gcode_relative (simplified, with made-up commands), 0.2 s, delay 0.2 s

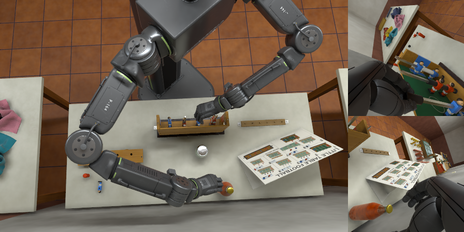R 503 -321 988, 33 -9 -94, 26 97 0, 50, tips 13 8 104, 18 71 105, 4 71 105, -11 71 102, -23 73 91. L 296 -131 879, 16 -25 -95, 65 75 -9, 5, tips 12 -31 105, 18 -51 107, 3 -46 106, -11 -41 102, -24 -43 92. Base. Camera 387 -371 1946, -16 14 -98, 68 73 0

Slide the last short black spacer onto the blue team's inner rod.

T1 G91 G1 X0.0 Y0.0 Z0.0 A0.0 B0.0 C0.0 S50.6
T2 G91 G1 X-0.5 Y-0.5 Z-8.7 A-4.5 B-6.5 C1.3 S0.0
T2 M100 (thumb) 0.0 0.9 0.9
T2 M100 (middle) 0.0 3.0 -2.0
